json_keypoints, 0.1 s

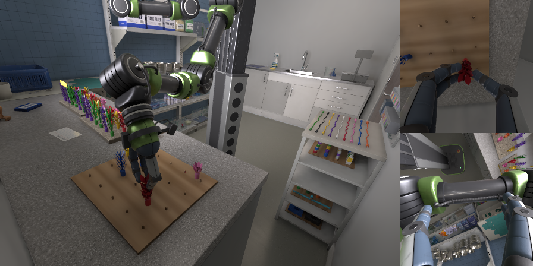R 258 -221 1550, 0 0 -100, 100 0 0, 126, tips 0 -75 146, 12 74 147, -12 74 147. L 513 662 1020, 0 0 -100, -23 97 0, 18, tips 0 18 144, 12 -17 146, -12 -18 146. Base. Camera 558 1020 1324, -40 -80 -45, -91 41 6
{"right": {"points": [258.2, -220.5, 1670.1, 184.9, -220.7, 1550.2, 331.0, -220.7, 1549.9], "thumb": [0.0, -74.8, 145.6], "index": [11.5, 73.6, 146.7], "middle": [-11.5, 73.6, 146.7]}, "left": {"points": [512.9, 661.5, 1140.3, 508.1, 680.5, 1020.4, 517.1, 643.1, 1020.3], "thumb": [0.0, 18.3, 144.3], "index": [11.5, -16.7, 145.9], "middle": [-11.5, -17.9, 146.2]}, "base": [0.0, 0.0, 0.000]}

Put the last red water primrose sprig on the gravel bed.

{"right": {"points": [258.1, -221.0, 1670.0, 184.9, -221.0, 1550.1, 331.0, -221.0, 1549.9]}, "left": {"points": [515.6, 647.3, 1191.5, 512.7, 659.0, 1071.5, 517.9, 636.0, 1071.5], "thumb": [0.0, 15.1, 143.5], "index": [11.5, -14.9, 145.5], "middle": [-11.5, -14.8, 145.0]}, "base": [0.0, -0.1, 0.000]}
